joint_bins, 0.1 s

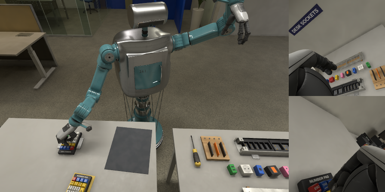R joints 8 27 22 110 -15 -96 53, 384 -574 55, 3 -17 -99, 22 -96 17, 0, tips 21 44 80, 17 47 124, 6 44 75. L joints 134 55 -66 94 93 -115 40, 397 320 530, 0 0 -100, -100 0 0, 96, tips 15 12 123, 21 -106 124, 4 -106 125. Torso joints 353. Base. Camera 939 -332 819, -69 26 -68, 35 94 0

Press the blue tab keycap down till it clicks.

128 127 128 126 127 130 129 0 128 128 128 128 128 128 128 128 128 128 128 128 128 128 128 128 255 128 128 128 128 128 128 128 128 128 128 128 128 128
